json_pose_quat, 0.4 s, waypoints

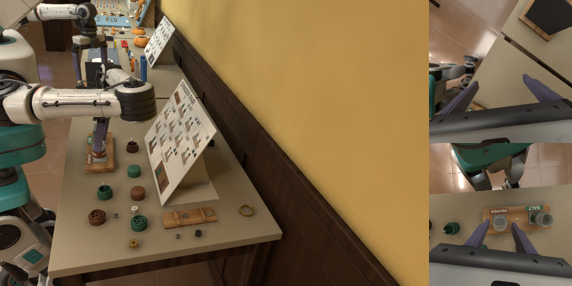R 295 -117 89, -17 11 -98, 55 84 0, 63. L 420 300 183, 0 0 -100, 93 37 0, 128. Base. Camera -9 -1070 693, 56 65 -51, 79 -60 11
{"right": {"position": [0.295, -0.117, 0.089], "rotation": [0.098, -0.285, -0.953, -0.030], "gripper": 0.063}, "left": {"position": [0.420, 0.300, 0.183], "rotation": [0.000, -0.561, -0.828, 0.002], "gripper": 0.128}, "base": [0.000, 0.000, 0.000]}

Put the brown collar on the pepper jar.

{"right": {"position": [0.360, -0.102, 0.120], "rotation": [0.053, -0.190, -0.980, -0.010]}}
